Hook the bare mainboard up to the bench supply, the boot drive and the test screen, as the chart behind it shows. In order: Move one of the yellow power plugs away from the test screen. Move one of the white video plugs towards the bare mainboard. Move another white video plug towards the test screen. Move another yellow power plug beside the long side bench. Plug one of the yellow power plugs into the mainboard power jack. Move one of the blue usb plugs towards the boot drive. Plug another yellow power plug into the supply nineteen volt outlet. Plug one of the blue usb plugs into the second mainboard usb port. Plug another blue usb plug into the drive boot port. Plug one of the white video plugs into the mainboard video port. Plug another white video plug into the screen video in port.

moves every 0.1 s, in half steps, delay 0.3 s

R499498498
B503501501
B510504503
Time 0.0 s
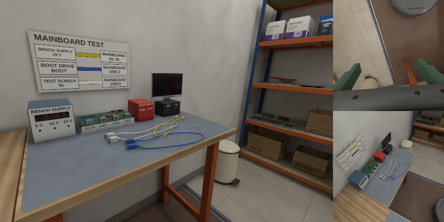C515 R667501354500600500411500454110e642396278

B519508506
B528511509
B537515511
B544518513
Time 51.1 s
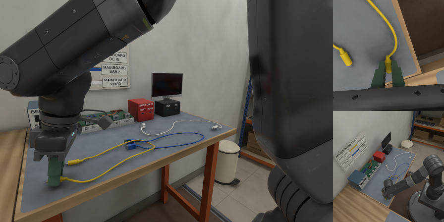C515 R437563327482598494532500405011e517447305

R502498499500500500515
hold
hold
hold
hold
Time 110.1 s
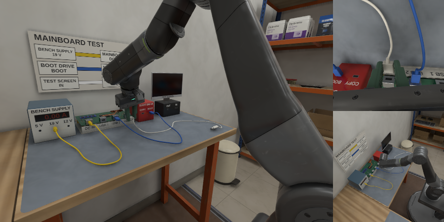C515 R461554419495593535423519439020e515455336

hold
hold
R497498511
R490500522499500502500
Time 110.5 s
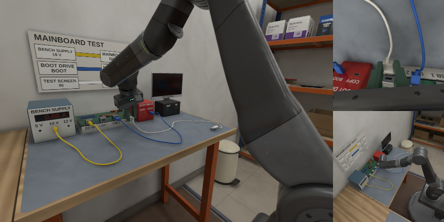C515 R460554419498592538424523440020e514456336

R490502522
R492500515
R491496511
R489498512
R488498514
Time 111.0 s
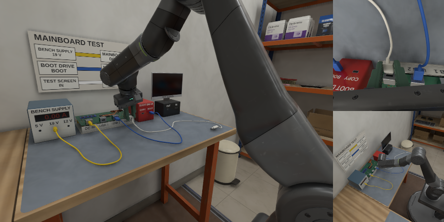C515 R459555423497593537424522439020e512457338

R488498516
R491498513
R492498509
hold
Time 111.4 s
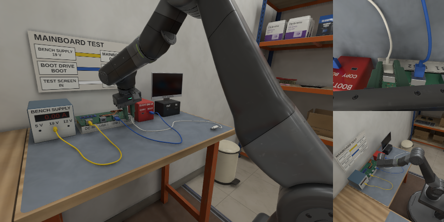C515 R457555425498593537424522439020e511459340

hold
R499498502
R503498497
hold
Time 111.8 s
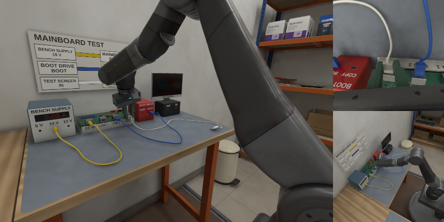C515 R457555425498593536424522439020e510460341

hold
hold
hold
R503498497500500500510
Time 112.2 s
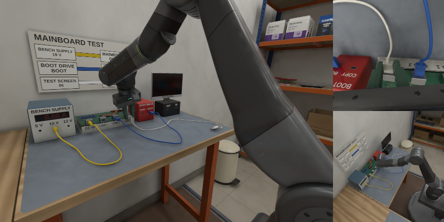C515 R457555425497593537424522439020e511459340

hold
R503496497
R503484497
R503470497500498500500
R515458493499490498491
R531450491501480496500
R553454488500472494500
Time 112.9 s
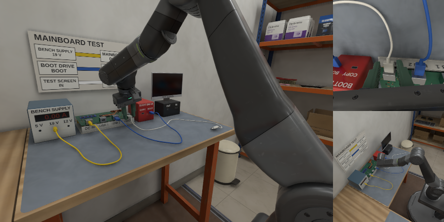C515 R457553425497593537424522439030e512458339

R571464487500468492500
R582474488501466489500
R584482489501466489500
R586488493501466491500
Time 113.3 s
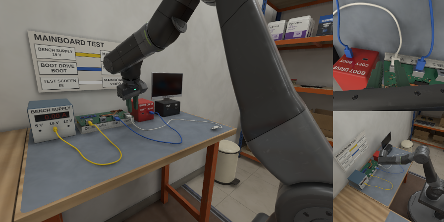C515 R464544423495593537433524429021e519453335

R588490494501466491500
R588492494503466491500
R586496495503466491500
R587498497505466490500
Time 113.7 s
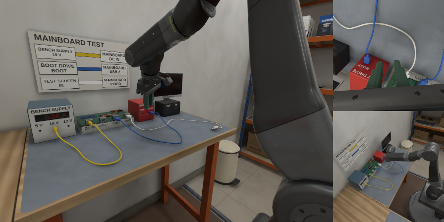C515 R482540421492593536456529415021e531446329

R587500497506468492500
R587502497506468492500
R585506499506466492500
R585508499506466492500
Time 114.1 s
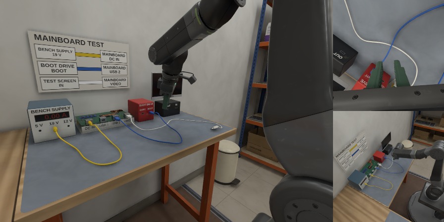C515 R501539420488593536482534408021e542443324

R587510498506466492500
R585512499508466493500
R584516500508468493500
R584518500508468493500
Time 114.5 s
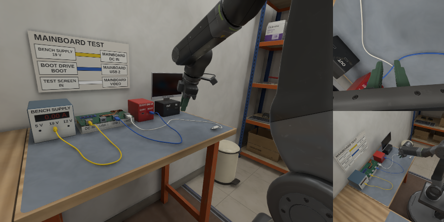C515 R520541419484592536507538408021e549441320

R582524500509466495500
R575530500508468498500
R565532501507472496500
R551534501507476496500
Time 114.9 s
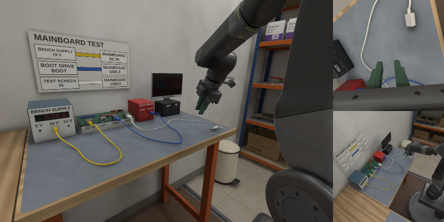C515 R541545419478590537535543417021e556440321

R534534500506480498500
R518530499504486499500
R508524500
R501512498
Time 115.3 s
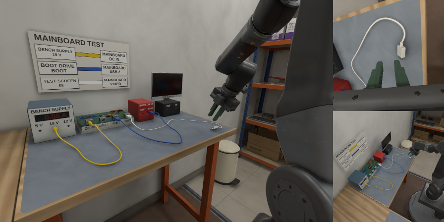C515 R553551420472589537550546427021e558441325

R499504498
hold
hold
hold
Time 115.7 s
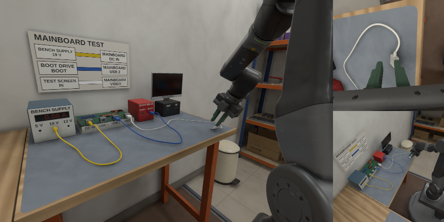C515 R556557420470588537554547431021e559443330

hold
hold
hold
R498498499
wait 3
R501500498494500495500
R502502499488502489500
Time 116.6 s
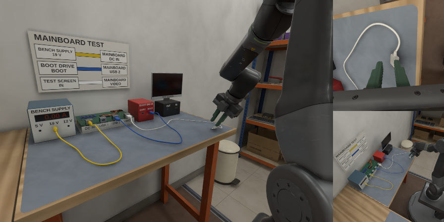C515 R555557420471588537554547431021e559443330

R500502500483504486500
R500502500481506487500
R499504498481506487500
R499502498483504486500
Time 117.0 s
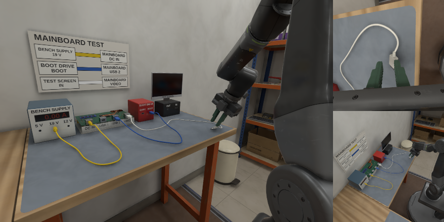C515 R556557420476592532556540427021e558443331

R501502498483504486500
R502502499481504487500
R502502499481504487500
R499500498481504487500
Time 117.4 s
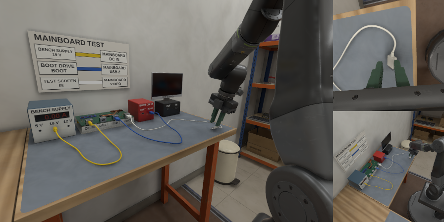C515 R556558420486597519556524421021e556444334

R501500498481506487500
R501500498481506487500
R499502498479504487500
R499500498479504487500
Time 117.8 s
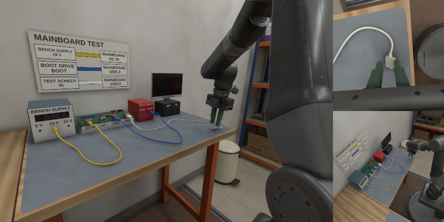C515 R556558420496600505555506417021e554446340

R501500498481504487500
R501500498482504489500
R499498498480504489500
R499498498480506489500
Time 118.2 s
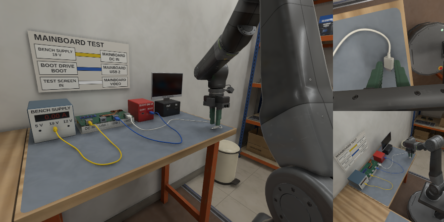C515 R556558420506599490551488415021e551450347

R499498498480506489500
R501498498480504489500
R501498496479504487500
R499500496482504489500
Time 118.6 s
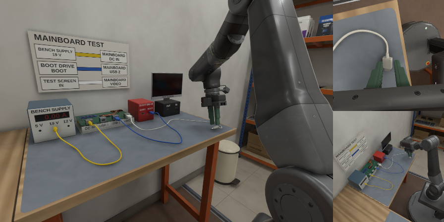C515 R556558420513596475546471416021e548454354

R499510498487504491500
R501520498491502497500
R501520496
R499516498502500499500
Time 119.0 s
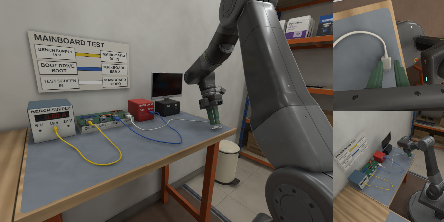C515 R556559420520589460540455420021e545460363

R499506498514500506500
R499504496526500515500
R501502496531502520500
R501502496528504523500
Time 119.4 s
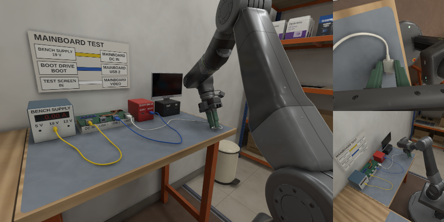C515 R556562420520589460540455420021e545462365

R501502498523504527500
R501502498518502532500
R501500498515502535500
R501500498514502531500
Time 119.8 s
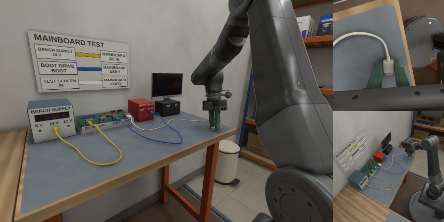C515 R556563419505598479544479413021e549455356

R499498498508502519500
R499498498502500508500
hold
hold
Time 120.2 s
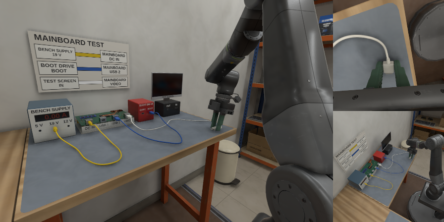C515 R557564419482598490545499411021e556452351

hold
R499498498500500500490
R499498498500500500490
R499498498502500499490
R499498498502500499490
